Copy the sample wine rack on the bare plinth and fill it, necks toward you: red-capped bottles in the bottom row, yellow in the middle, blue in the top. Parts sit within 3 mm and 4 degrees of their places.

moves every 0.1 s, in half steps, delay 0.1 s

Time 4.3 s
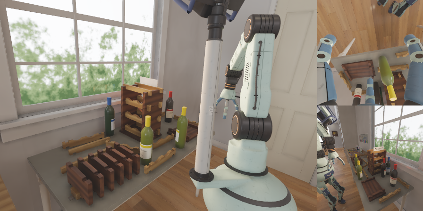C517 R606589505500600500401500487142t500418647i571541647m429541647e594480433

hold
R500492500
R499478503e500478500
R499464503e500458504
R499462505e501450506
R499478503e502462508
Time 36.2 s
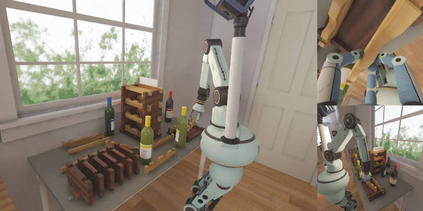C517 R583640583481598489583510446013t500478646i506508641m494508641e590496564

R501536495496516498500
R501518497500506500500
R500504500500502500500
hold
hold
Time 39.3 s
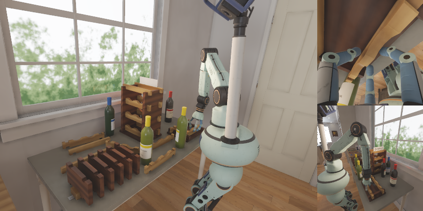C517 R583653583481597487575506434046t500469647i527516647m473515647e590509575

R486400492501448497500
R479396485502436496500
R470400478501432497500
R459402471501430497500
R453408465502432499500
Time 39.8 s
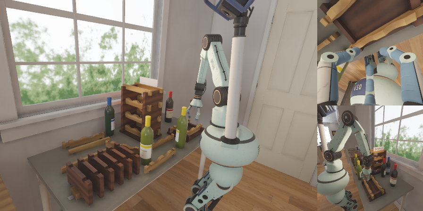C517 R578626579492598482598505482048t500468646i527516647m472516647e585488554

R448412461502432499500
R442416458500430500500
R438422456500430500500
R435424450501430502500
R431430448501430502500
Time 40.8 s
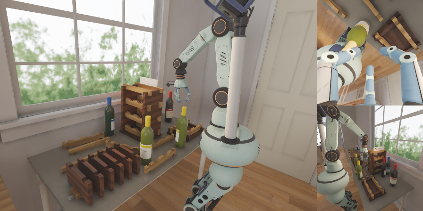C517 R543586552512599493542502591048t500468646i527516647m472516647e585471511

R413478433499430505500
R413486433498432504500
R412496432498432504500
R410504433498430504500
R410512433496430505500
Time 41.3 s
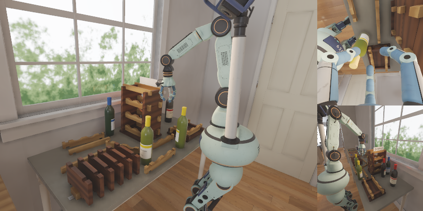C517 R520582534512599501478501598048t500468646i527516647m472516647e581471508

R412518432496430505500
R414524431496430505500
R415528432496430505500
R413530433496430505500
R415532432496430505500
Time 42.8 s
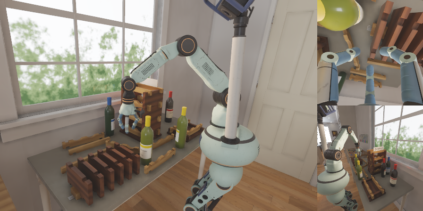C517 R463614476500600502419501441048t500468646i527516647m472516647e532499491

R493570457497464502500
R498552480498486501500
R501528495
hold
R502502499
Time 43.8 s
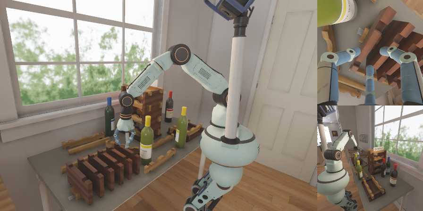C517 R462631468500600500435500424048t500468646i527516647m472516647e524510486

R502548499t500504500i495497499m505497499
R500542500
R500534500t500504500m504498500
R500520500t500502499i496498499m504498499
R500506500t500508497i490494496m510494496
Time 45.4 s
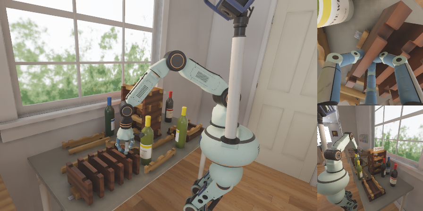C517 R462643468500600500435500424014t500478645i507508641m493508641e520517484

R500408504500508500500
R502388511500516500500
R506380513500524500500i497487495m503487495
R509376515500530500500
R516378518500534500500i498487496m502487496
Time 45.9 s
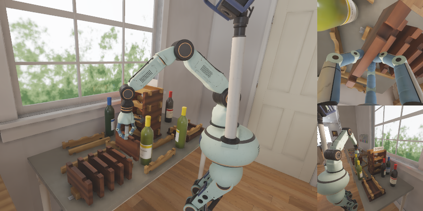C517 R463618470499600500426499432014t500477646i507508641m493508642e530502488

R520380521500536500500
R525382522499538498500i499487496m501486496
R529382525499542498500
R533386527502544499500t500520490i500487497m500486496
R537390534502544499500
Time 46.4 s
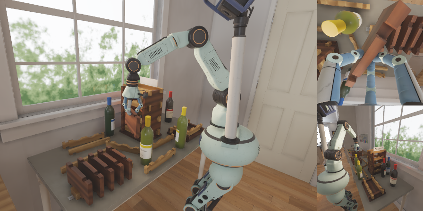C517 R469585475498600499407498462014t500477646i507507642m492507642e547486493

R547398547499546498500i501487496m499486496
R557414559499546498500
R565432573502546499500t500521489i502486497m498486497
R571448583502544499500
R576462587499544498500
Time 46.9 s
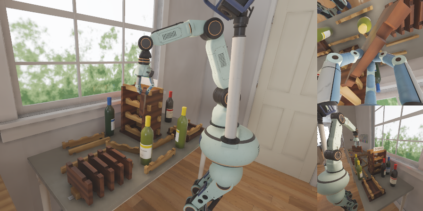C517 R483560490498600500400498504014t500476646i508507642m492507642e567475500

R578472591499546498500
R579486592502546499500
R580500594502546499500
R582512593501546497500
R580520590501544497500
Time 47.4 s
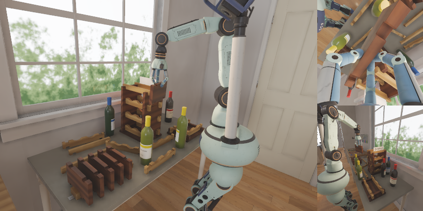C517 R504554515498600500411498545014t500476646i508506642m492506642e589470504

R578526591502544499500
R578532591502544499500
R577538589502544499500
R573544587502544499500t500523488i502487497m498487497
R572550585502542499500
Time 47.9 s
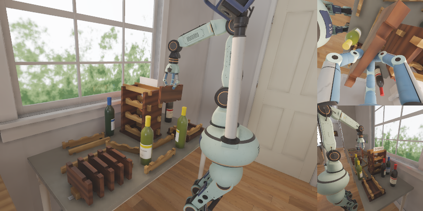C517 R526562539498600500437499577014t500476646i508506642m492506642e598469500

R571554583502542499500
R571558583502542499500
R571562583500542500500
R568564583500542500500
R567564581501542497500
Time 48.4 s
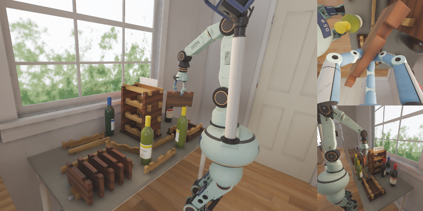C517 R545578562497600500472500596014t500476646i508507642m492506642e592469504

R567564581501544497500
R568564583502542499500
R568564583502542499500
R567564581501542497500
R566564582499542498500
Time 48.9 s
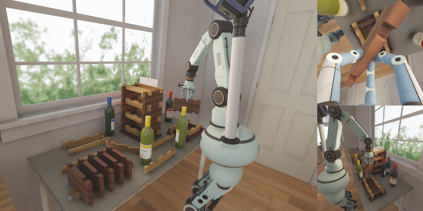C517 R563595584497600500512501599014t500476646i508507642m492506642e585474524

R566566579500542500500
R566568579502542499500
R566568579501542497500
R562566575499540498500
R554564566499538498500
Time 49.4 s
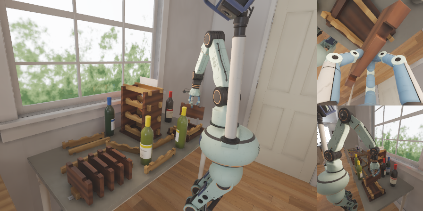C517 R581613606498600499549502587014t500476646i508507642m492506642e586485550

R536554541502526499500
R519538519502512499500
R506520506
hold
R500500500
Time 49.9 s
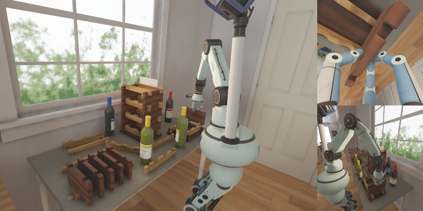C517 R589626616498600498566502575014t500476646i508507642m492506642e590495563

hold
hold
R503502501
R504506500502500499500
R506508499
R504510500
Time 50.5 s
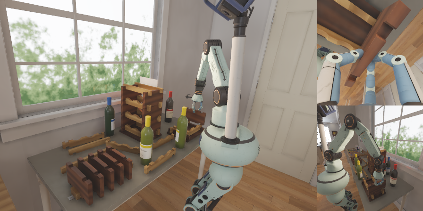C517 R590627616499600499566501575014t500476646i508507642m492506642e590496564

R503510501
R500508500
R500508500
R500510500
R500510500
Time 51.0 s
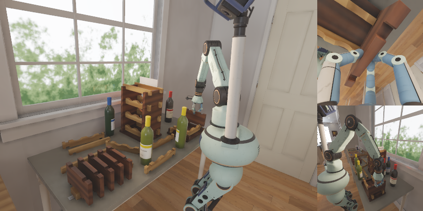C517 R590630616499600499566501575014t500476646i508507642m492506642e590497565

R500510500
R500510500
R498508501
R498508501
R500506500
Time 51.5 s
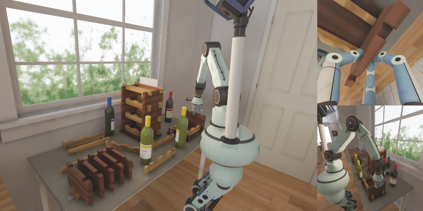C517 R590633616499600499566501576014t500476646i508507642m492506642e590499567

hold
hold
R500498500
hold
R500500500
hold
R500498500
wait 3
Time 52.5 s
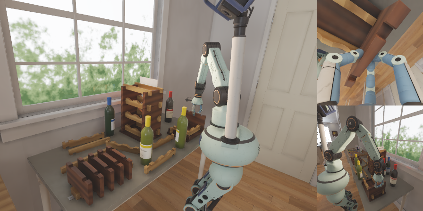C517 R590633616499600499566501576014t500476646i508507642m492506642e590499567

R500500500t500519490i502490498m499489497
Rt500508496i500497499m500496499
Rt500499500i501500500m499500500
Rt500497500i503501500m497501500
Rt500497500i504502500m496502500
hold
R499498498t500497500i505502501m495502501
R494478494500498500500t500496500i512506503m488506503
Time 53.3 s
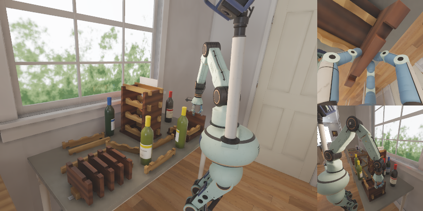C517 R590633616499600499566501575022t500472646i511509642m488509642e590499567

R487454487500496500500i513506504m487506504
R467436464502482499500t500498501i511505503m489505503
R445428440500464500500i507502502
R431434425500456500500i504501501m496502501
R426442416499452498500
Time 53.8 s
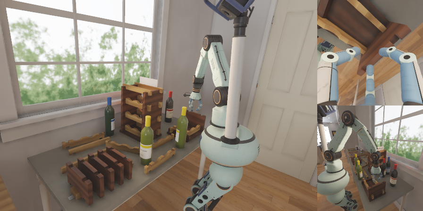C517 R581618607499600500550500586046t500468647i526515646m474515646e586489555

R423448415497450499500
R423450415498450501500
R421452415498450501500
R421454415498452501500
R420456413498452501500
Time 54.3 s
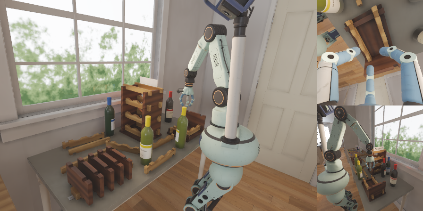C517 R560604583500600501506499600048t500468647i527516647m473516647e581477532

R420460413498452501500
R417462412496450500500
R417464412496450500500
R414466412498452501500
R414470412498452501500
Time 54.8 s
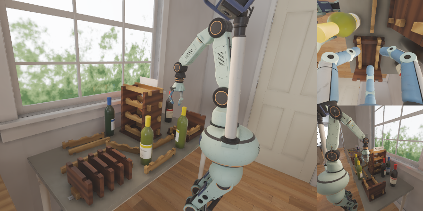C517 R538593559501600500460500592048t500468647i527516647m472516647e582472514

R414472412497450502500
R414474412497450502500
R414476412498452501500
R412480408498452501500
R411486407497450502500
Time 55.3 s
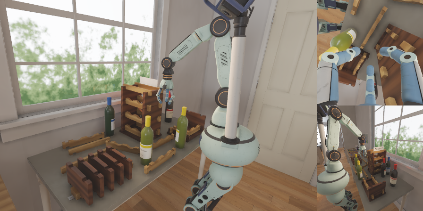C517 R514586534501600501423500564048t500468647i527516647m472516647e580472509

R413490406497450502500
R414496404498452501500
R416502403498452501500
R416508403498450501500
R418514402498450501500
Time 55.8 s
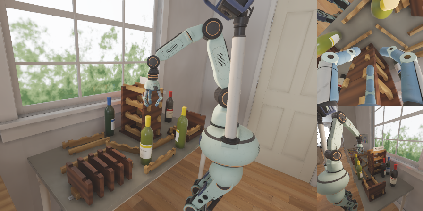C517 R491584508500600501403500523048t500468647i527516647m472516647e567475505

R420522401498452501500
R421530400498450501500
R425538403498450501500
R428544403497450502500
R430554407497450502500
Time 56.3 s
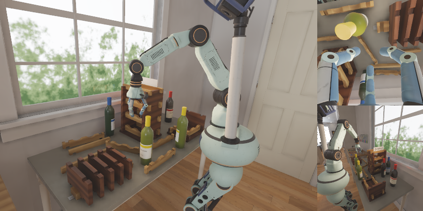C517 R470591482501600501403501476048t500468647i527516647m472516647e547486496

R434564409498450501500
R440580420498452501500
R449594430499452503500
R464602452499456503500
R478606471498462501500
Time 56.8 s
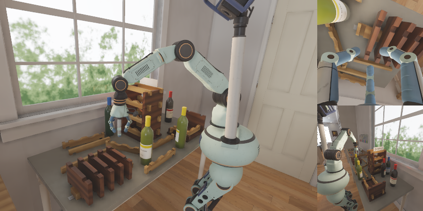C517 R455612460501600501424501435048t500468647i527516647m472516647e528505484

R490586487498476501500
R498558497499490503500
R500530500
R500512500498500501500
hold
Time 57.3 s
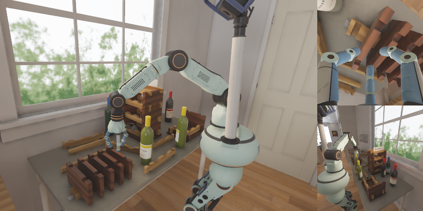C517 R453628457500600500434500425048t500468647i527516647m472516647e521517480

hold
R498520501
R498542504
R498550504
R498546501t500506500i496498500m505497500
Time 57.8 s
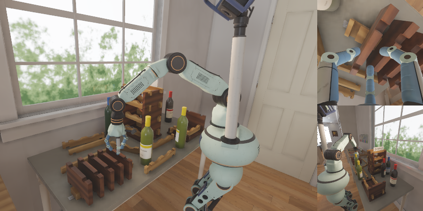C517 R453634458500600500434500425048t500468647i527516647m472516647e519520480

R500542500
R500536500t500501500i499499500m501499500
R500520500t500506498i493496498m507496497
Rt500501500i498499500m501499500
Rt500501500
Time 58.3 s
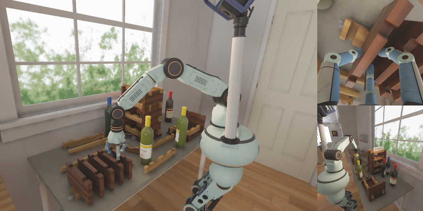C517 R452643458500600500434500425034t500475646i522513646m479513646e517526479

Rt500504501i497498501m502499501
Rm504498500
Rt500505500i496498500m504497500
Rt500501500i495497500m504497500
Rt500500499i495497500m500499500
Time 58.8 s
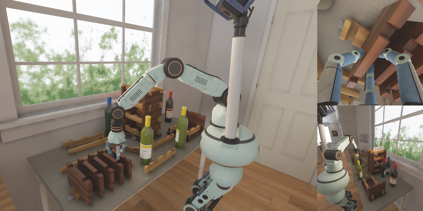C517 R452643458500600500434500425028t500478647i519511647m481511647e517526479

Ri495496499
Ri494496499
Rm499501500
Ri495496500
Ri495496500
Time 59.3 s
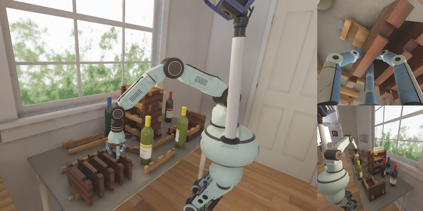C517 R452643458500600500434500425026t500476647i513509647m481511647e517526479

Ri494495499
Ri493495499
Rt500502499i493494498
Rt500506498i492493495m506496498
Rt500514494i485489488m515491492
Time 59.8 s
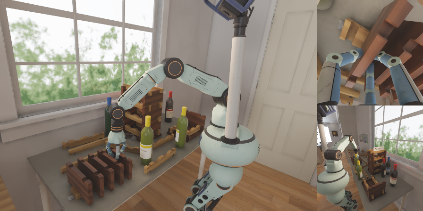C517 R452643458500600500434500425023t500475647i508507649m481511647e517526479

Rt500521491i478484481m522487487
Rt500521490i480484482m518489488
Rt500521490i483484485m513491492
Rm512491493
Rt500521490i484483485
Rm512491492
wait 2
R500496500i485482485m511490492
hold
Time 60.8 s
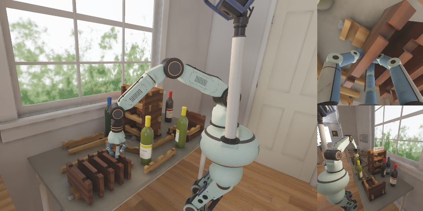C517 R452643458500600500434500425012t500477646i502507645m490507643e517526479

hold
Ri486481485
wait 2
R499468498
R500434500
R503402510499500503500i486480486m510490493
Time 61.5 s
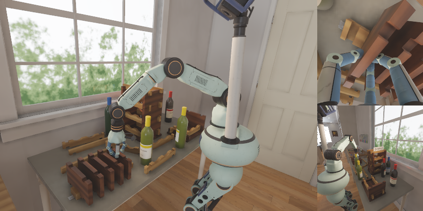C517 R452641458500600500434500425012t500476646i502506645m491506643e517525479

R506386522498500504500
R511380531
R516382535498498501500
R520384537498498501500t500522489i488480486m510491493
R526384540498498501500
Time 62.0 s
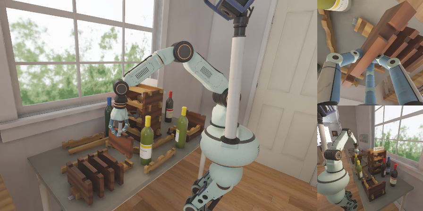C517 R455611464497600498435497424012t500476647i502506645m490506643e529504485

R530384542501498502500
R532386541
R533388543502498499500i488479486m509491494
R535390547
R542392550502498499500
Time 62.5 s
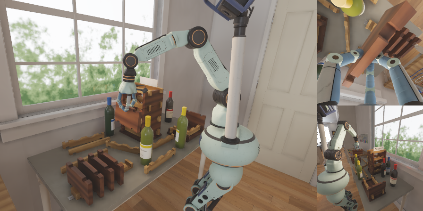C517 R463579475495600498436495423012t500476647i502506645m490506643e546487493

R549396554
R556404558503498498500i489479486m508491494
R562408561
R567412560502498496500
R568414562502498496500
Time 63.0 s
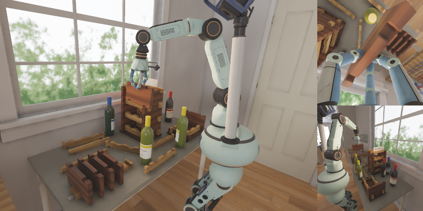C517 R477552490495600499437496422012t500476647i502506645m490506643e565476500

R569418564503498498500t500523489i490478487m507492495
R571420564505498497500
R575426567
R581438568
R592466571502500496500
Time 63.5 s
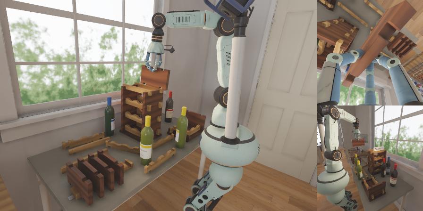C517 R497530507496600501439498421012t500476647i502506645m490506643e586470503

R597498572504500495500
R598524569505500497500
R597540568505500497500
R588552568505500497500t500524488m506492496
R579560569
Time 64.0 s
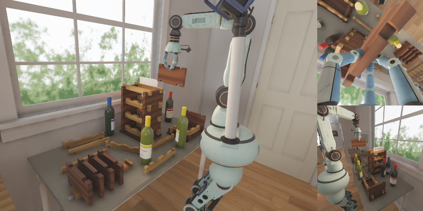C517 R523531527498600503439501421012t500476647i502506645m490506643e607469498

R574570572505502497500
R567576572
R557584571
R545592571503500498500
R531600568
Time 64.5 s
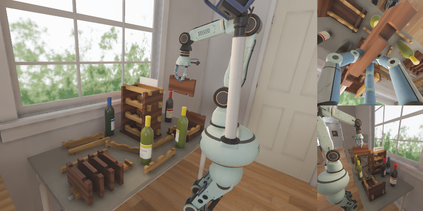C517 R542551546498600505438503421012t500476647i502506645m490506643e609469490

R523606561
R515610556
R510614552502500499500
R508616549499500498500i491478487m505491496
R507616543499502498500
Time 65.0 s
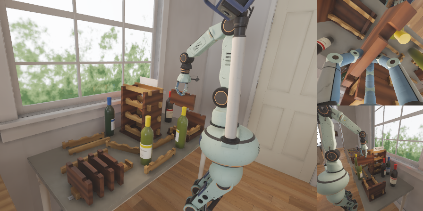C517 R548581562499600505438503421012t500476647i502506645m490506643e593469503

R507620535499502498500
R507620526499500498500
R508616516499500498500
R508608509499502498500
R505580504499502498500
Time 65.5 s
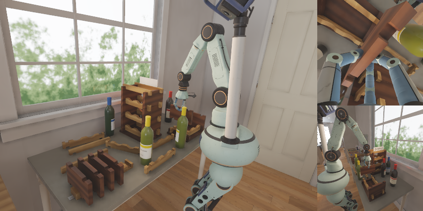C517 R549614570501600502438502422012t500476647i502506645m489505643e574478529

R503550501
R502522499
R502506499
hold
hold
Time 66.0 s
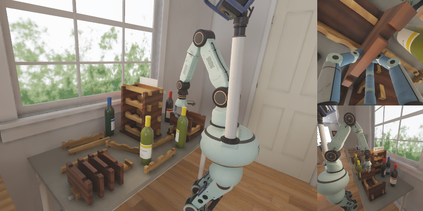C517 R550626571502600501437502422012t500476647i502506645m489505643e567485539

hold
R500500500
hold
R500500500
hold
Rt500525487i491479488m504491496
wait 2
